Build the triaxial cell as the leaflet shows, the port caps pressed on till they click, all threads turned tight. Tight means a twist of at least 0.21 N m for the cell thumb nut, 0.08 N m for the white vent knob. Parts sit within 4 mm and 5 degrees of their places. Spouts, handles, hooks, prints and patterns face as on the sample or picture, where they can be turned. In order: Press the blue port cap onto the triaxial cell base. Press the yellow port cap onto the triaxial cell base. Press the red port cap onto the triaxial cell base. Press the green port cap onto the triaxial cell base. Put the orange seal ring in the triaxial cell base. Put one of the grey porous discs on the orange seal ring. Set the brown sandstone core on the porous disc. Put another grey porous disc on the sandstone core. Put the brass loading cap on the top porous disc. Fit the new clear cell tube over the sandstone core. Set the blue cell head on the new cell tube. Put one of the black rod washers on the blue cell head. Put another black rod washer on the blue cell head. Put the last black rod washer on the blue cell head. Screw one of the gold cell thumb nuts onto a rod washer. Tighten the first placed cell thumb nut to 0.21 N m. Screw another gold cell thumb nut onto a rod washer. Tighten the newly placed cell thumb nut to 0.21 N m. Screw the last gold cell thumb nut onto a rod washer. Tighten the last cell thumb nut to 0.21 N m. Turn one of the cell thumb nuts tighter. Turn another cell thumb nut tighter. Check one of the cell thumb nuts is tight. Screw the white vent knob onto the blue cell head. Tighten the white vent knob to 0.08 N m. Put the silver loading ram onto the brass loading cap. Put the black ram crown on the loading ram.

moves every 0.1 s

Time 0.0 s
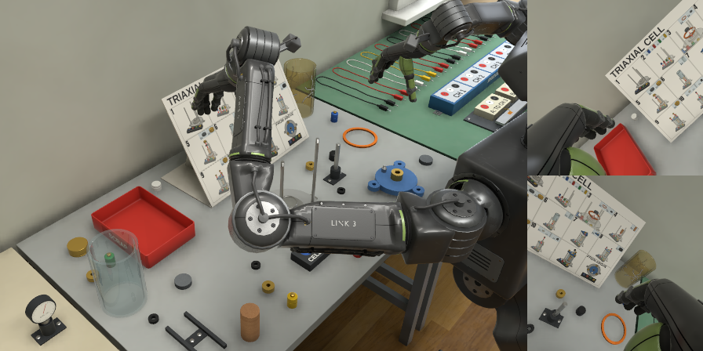C538 R575663545500600500434500575096t515488623i521606624m504606625r487607622l472604602e653634570 L482653493500600501566501425096t515512623i521394624m504394625r487393622l472396602e499652415

R501499500 L502499500
R501494500
R502487500
R502482500 L501498499
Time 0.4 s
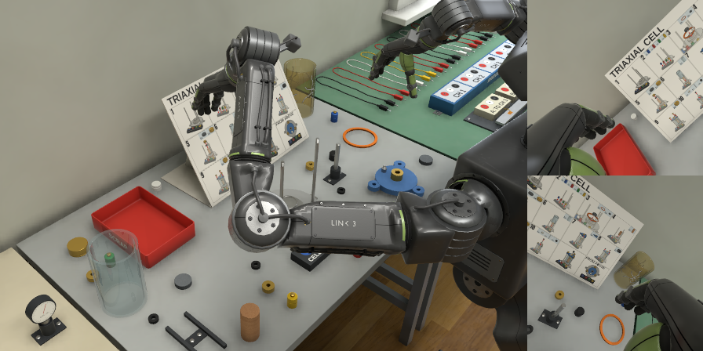C538 R575660545500600500434500575096t515488623i521606624m504606625r487607622l472604602e653633570 L482653493500600501566500425096t515512623i521394624m504394625r487393622l472396602e499652415

R501481500
R501486500
hold
hold
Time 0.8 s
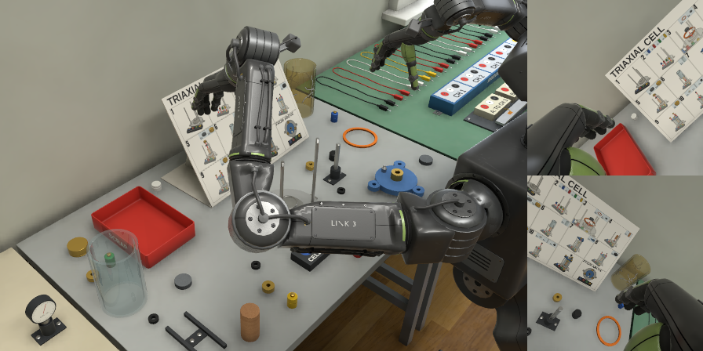C538 R575655546500600500434500575096t515488623i521606624m504606625r487607622l472604602e653631569 L482653493500600501566500425096t515512623i521394624m504394625r487393622l472396602e499652415

hold
hold
R502499499
R503498499
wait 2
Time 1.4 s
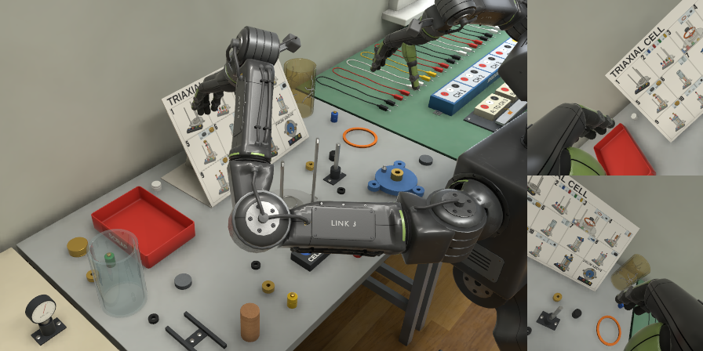C538 R576655545500600500434500575096t515488623i521606624m504606625r487607622l472604602e653631569 L482653493500600501566501425096t515512623i521394624m504394625r487393622l472396602e499652415

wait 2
R501500498499500501500
R501502496496501501500
R501504494493502501500e503501501
R501504491490502502500e505500500
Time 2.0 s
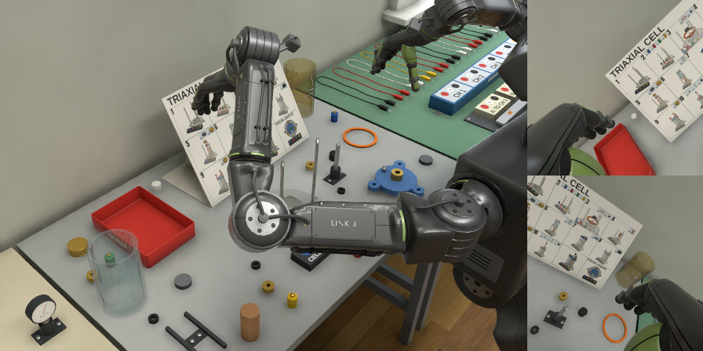C538 R575656544499600495435504576096t515488623i521606624m504606625r487607622l472604602e653631569 L482653493500600501566500425096t515512623i521394624m504394625r487393622l472396602e499652415

R502505488488502503500e506502501
R502505485485503503500e507503502
R502505482482505502500e507503502
R502505480479506502500e508504502
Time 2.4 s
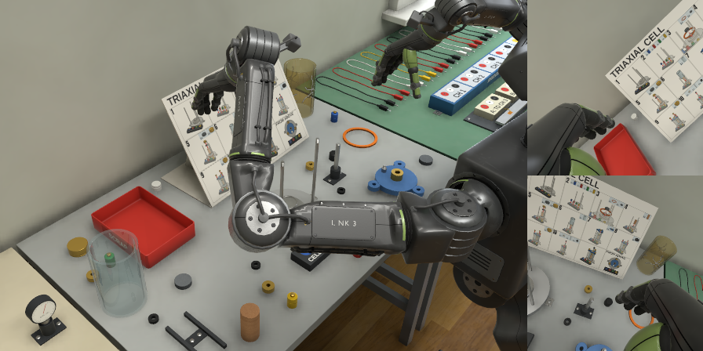C538 R575659536495596473439518577096t515488623i521606624m504606625r487607622l472604602e656632569 L482653493500600501566501425096t515512623i521394624m504394625r487393622l472396602e499652415

R502503478476508503500e510505502
R502500475473509502500e511505502
R503497473470511501500e512506502
R503492473467513501500e513507502
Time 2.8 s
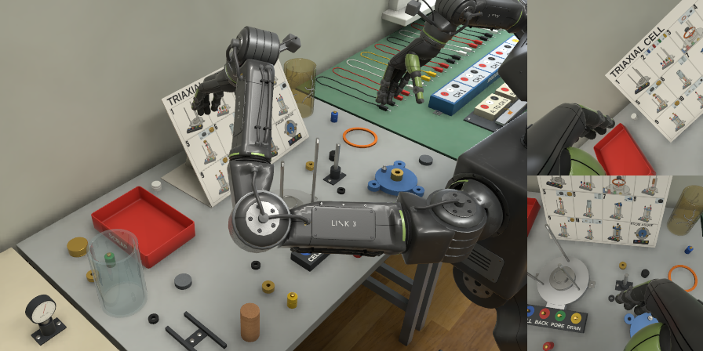C538 R575659524487578439448547571096t515488623i521606624m504606625r487607622l472604602e661634570 L482653493500600501566500425096t515512623i521394624m504394625r487393622l472396602e499652415

R502487474464515499500e514507502
R501482475461517497500e514508502
R500477478459518496500e515508501
R499471483457520494500e516508501
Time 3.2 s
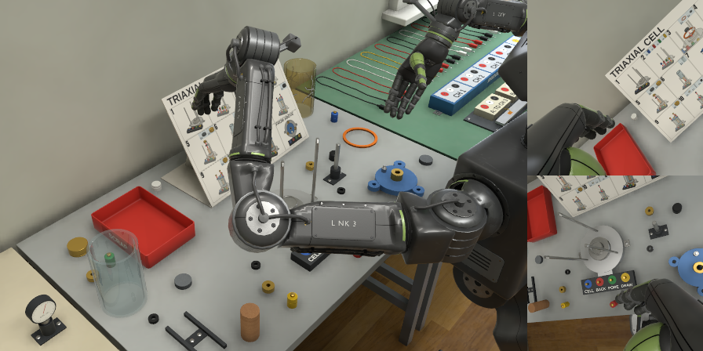C538 R575650512469534411466583543096t515488623i521606624m504606625r487607622l472604602e667637571 L482653493500600501566500425096t515512623i521394624m504394625r487393622l472396602e499652415

R498466490454521491500e517507500
R496463497451522489500e518508500
R494461506449522487500e519510500
R493461516446522485500e518510499
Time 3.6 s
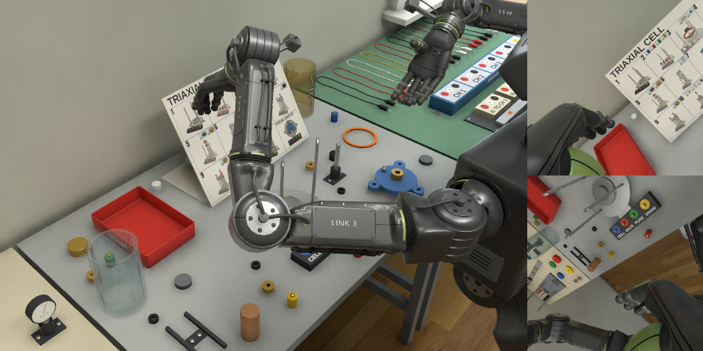C538 R572632511441478422487598482096t515488623i521606624m504606625r487607622l472604602e675640571 L482653493500600501566501425096t515512623i521394624m504394625r487393622l472396602e499652415

R492461526444522484500e518509498
R492464535442521483500e518510498
R493468542441520483500e516508497
R493473546439519484500e515506497
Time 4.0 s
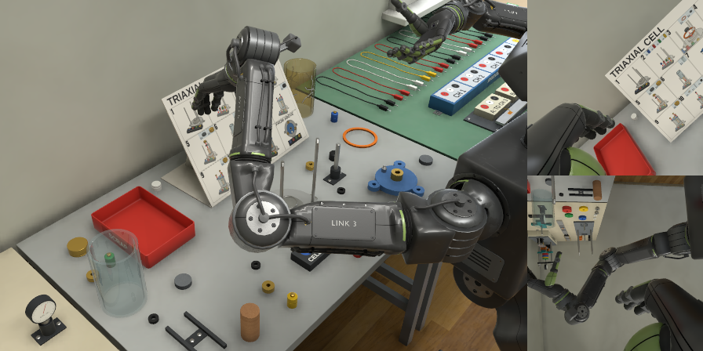C538 R566615527413454480492552415096t515488623i521606624m504606625r487607622l472604602e682643570 L482653493500600501566500425096t515512623i521394624m504394625r487393622l472396602e499652415

R495478548439518485500e512505497
R496485546442517486500
R498491540446516488500
R500497532451515489500
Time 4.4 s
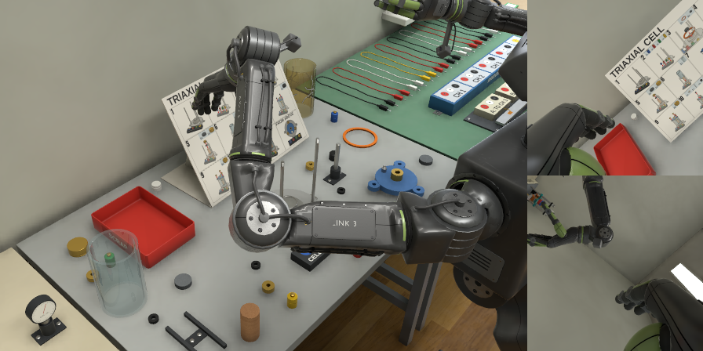C538 R563609549407483534472472408096t515488623i521606624m504606625r487607622l472604602e686644569 L482653493500600501566500425096t515512623i521394624m504394625r487393622l472396602e499652415

R502503525455514489500
R505507519458514490500
R507511514461514490500
R509516509463513489500
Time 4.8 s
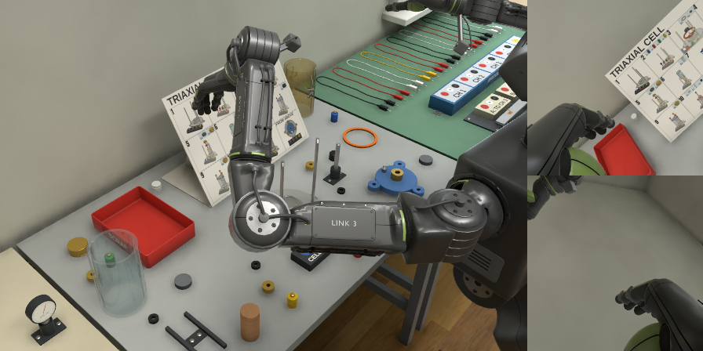C538 R564614559417528548448431450096t515488623i521606624m504606625r487607622l472604602e687643568 L482653493500600501566500425096t515512623i521394624m504394625r487393622l472396602e499652415

R511519505466513489500
R514522502468514488500
R517525498470515487500e497496501
R520526495472515487500e497497501
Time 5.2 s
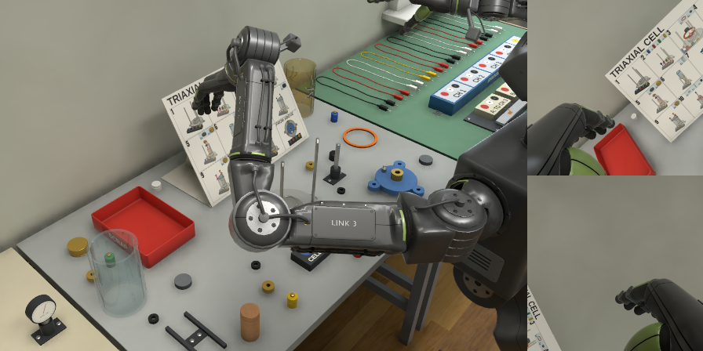C538 R570625560435565539429429499096t515488623i521606624m504606625r487607622l472604602e686640568 L482653493500600501566500425096t515512623i521394624m504394625r487393622l472396602e499652415

R522526493475514487500e498495499
R524524491478514487500e499495499
R526523490480514487500e498495499
R527521489482514487500e498496500
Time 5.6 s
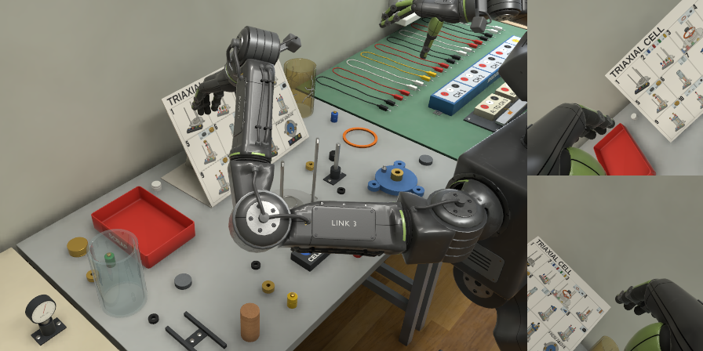C538 R581638556457587523421451536096t515488623i521606624m504606625r487607622l472604602e686639567 L482653493500600501566500425096t515512623i521394624m504394625r487393622l472396602e499652415

R528519489485513487500e497497500
R528517490487512487500
R527514490489512488500
R526511491491511489500
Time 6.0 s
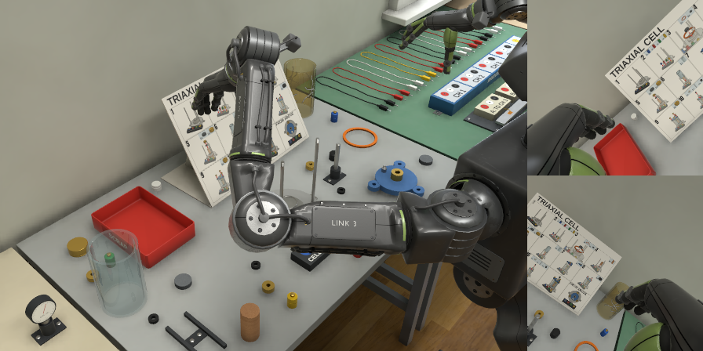C538 R593647552477597510423476559096t515488623i521606624m504606625r487607622l472604602e686637567 L482653493500600501566500425096t515512623i521394624m504394625r487393622l472396602e499652415

R524510492493510489500e497497500
R522508493495509490500e496498501
R520506493496507492500e497498500
R517504494497506493500
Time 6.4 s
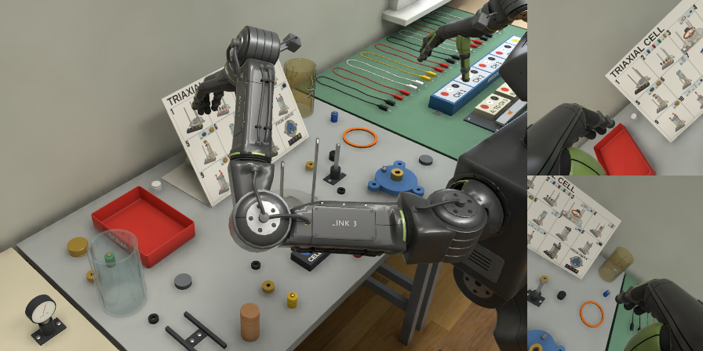C538 R603651548492600503429492570096t515488623i521606624m504606625r487607622l472604602e685636567 L482653493500600501566500425096t515512623i521394624m504394625r487393622l472396602e499652415

R514504496497505494500
R511502497498504495500
R508501498499503497500
R504500498
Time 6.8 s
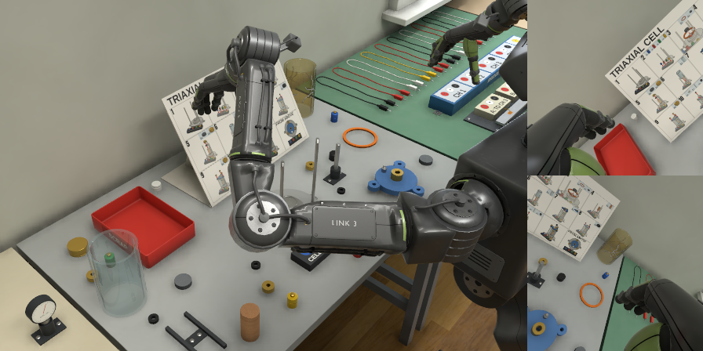C538 R608652547500600500434500575096t515488623i521606624m504606625r487607622l472604602e685635567 L482653493500600501566501425096t515512623i521394624m504394625r487393622l472396602e499652415

hold
hold
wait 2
B501500501
B509503505
